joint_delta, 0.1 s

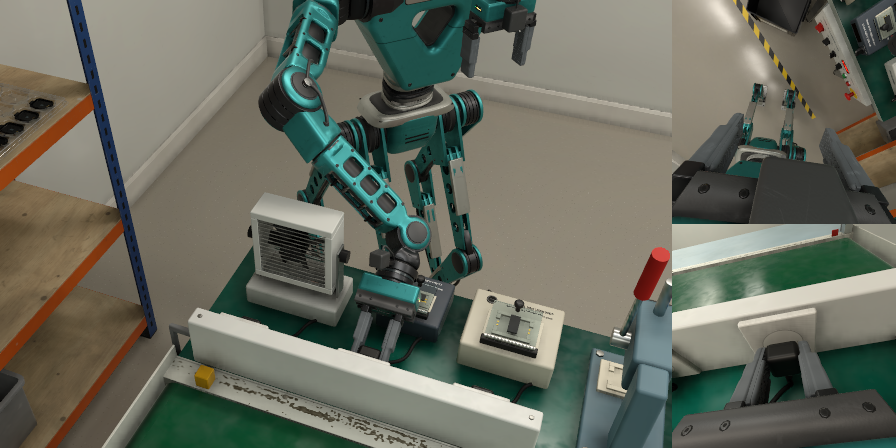R joints 83 37 -123 74 -156 67 121, 630 -404 809, 62 -63 -46, -71 -70 0, 35. L joints 116 9 -84 95 -64 98 -91, 344 -36 1095, 0 0 -100, 0 -100 0, 94. Torso joints 153. Camera 1281 -761 1741, -68 31 -66, 41 91 1

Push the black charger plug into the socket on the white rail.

R489492499464491480501491 L499498499495499501497500
